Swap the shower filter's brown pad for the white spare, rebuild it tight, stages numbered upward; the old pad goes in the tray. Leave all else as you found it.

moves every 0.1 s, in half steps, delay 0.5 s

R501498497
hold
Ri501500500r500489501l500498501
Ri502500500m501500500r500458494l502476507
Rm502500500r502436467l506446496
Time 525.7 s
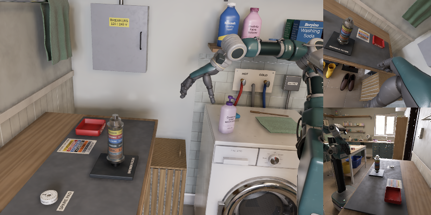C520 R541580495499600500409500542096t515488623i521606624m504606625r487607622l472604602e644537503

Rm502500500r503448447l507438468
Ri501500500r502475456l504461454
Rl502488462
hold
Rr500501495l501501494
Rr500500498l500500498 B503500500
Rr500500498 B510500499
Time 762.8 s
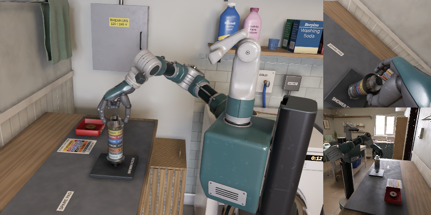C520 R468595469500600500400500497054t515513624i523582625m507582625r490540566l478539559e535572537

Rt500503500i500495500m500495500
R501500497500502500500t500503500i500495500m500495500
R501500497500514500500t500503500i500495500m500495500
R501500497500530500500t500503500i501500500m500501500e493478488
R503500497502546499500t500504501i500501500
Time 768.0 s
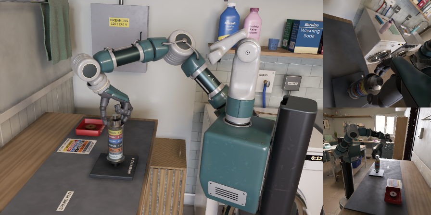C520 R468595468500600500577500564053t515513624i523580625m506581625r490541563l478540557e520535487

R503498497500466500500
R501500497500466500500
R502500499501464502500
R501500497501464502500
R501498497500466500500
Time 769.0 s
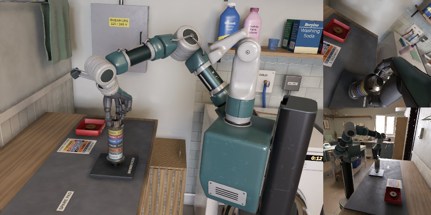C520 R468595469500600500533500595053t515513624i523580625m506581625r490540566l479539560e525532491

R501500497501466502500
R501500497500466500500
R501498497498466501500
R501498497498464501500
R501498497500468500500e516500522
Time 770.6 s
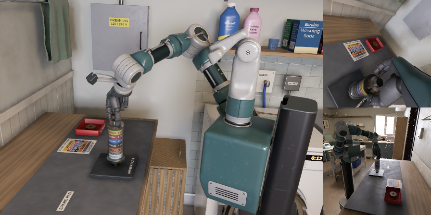C520 R468595469500600500460500592053t515513624i523580625m506581625r490540566l479539560e535531504

Rt500504500i500496500m500495500
Rt500504500i500496500m500495500
Rt500504500i500501500m500495500
R500500496501502502500t499500500i500501500m499500500
R500500496501514502500t501512498i499495499m499495498r500500499l500501498
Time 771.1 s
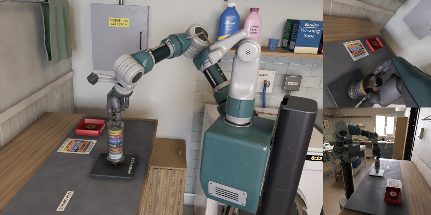C520 R468595469500600500461500592039t515519624i523573625m507573625r490540566l479539560e535531504

R501500497500528500500t502524494i499488498m499489496r500500497l501500497
R501500497501542497500m500488496
R501500497502552499500t504524493i499489498m500487495r500500497l501500497
R501500497500556500500t506527491i498488497m500486494r500500497e474498459
R499500498500558500500t508529490i498487496m499486494l500500497
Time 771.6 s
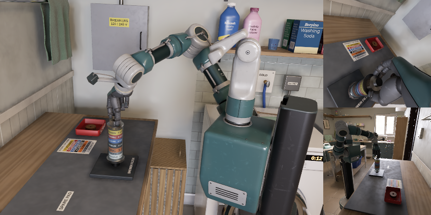C520 R468595469500600500462500592035t515521624i524572625m506571626r490540566l479539560e535531504

R497500499500558500500m499486495r500500497l500500498
R497500499502556499500t512528490i498486496l500500498
R499498498500544500500t515528490r500501497l500501498
R499498498500530500500
R501500497500490500500t518527490r500501498l500501498
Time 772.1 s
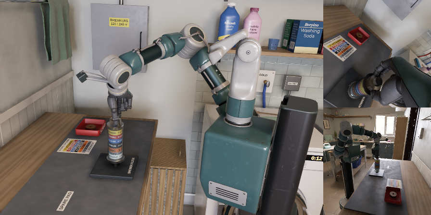C520 R469595469500600500507500600028t509526623i524569625m506568624r490540561l479539555e529530495

hold
Rt519527490i496486496r500501499l500501499
hold
hold
R501500497500500500500t518528490r499501499l500501500
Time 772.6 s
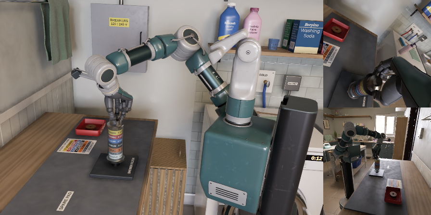C520 R469595468500600501533499595027t507527623i525569625m506569624r490541558l479540552e525531491

hold
hold
hold
Rt513520494i497489497m500491497r500501500
Rt504506499i499497499m500497499r500501500
Rt500499500i500501500m500501500r500499500
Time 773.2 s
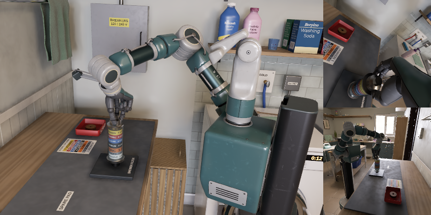C520 R469595468500600501527499596028t510526623i524570625m506568624r490542556l478542551e526531492

Rt500499500i500501500m500501500r500499500
Rt501498500i500501500m500502500
Rt501498500i500502500m500502500
Rt502493500i500506500m500506500r500500502l500499501
Rt504486500i500512500m500512500r500500504l500498503
Rt504485500i500513500m500514500r500499503l501498505
Rt503490501i499508500r500499506l501499503
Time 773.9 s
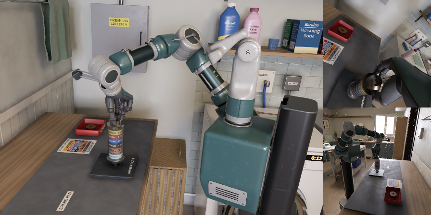C520 R469595468500600500527500596032t509524623i524572625m506570625r490542556l478542551e526531492

Rt502496501l501498503
Rr500499504l501499503
R501496497r500500502
R499482498500502500500r500500502
R499466498m500500501l500500501
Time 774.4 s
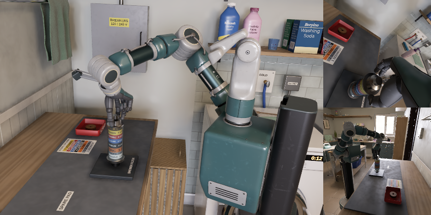C520 R469595468500600500528500596062t514508624i524586625m506584625r490541561l478540555e526531492

R503450497l500500501e520474476
R512440493e532466472
R537436480e541464479
R563440469
R580448464
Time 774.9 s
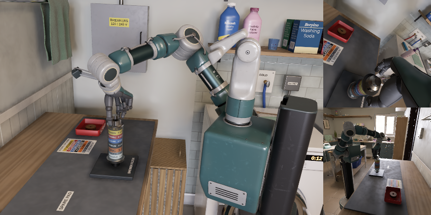C520 R468593468500600500529500596064t515507624i523586625m506586625r490540565l479539558e526531492

R580456464
R561470470
R539484479
R518494490
hold
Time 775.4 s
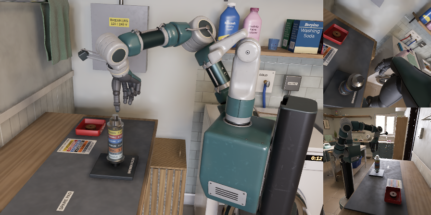C520 R477578464500600500529500596064t515507624i523586625m506586626r490540566l479539559e535523487

R501500497
hold
hold
hold
hold
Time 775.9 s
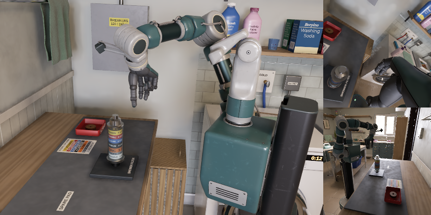C520 R489573459500600500529500596064t515507624i523586625m506586626r490540566l479539559e544518487

hold
hold
hold
hold
hold
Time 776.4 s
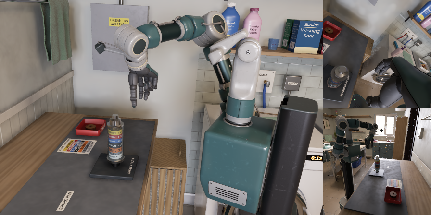C520 R489573459500600500529500596064t515507624i523586625m506586626r490540566l479539559e544518487

hold
hold
hold
hold
hold
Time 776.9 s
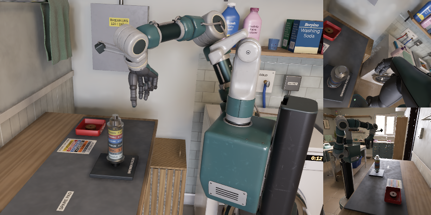C520 R489573459500600500529500596064t515507624i523586625m506586626r490540566l479539559e544518487

done
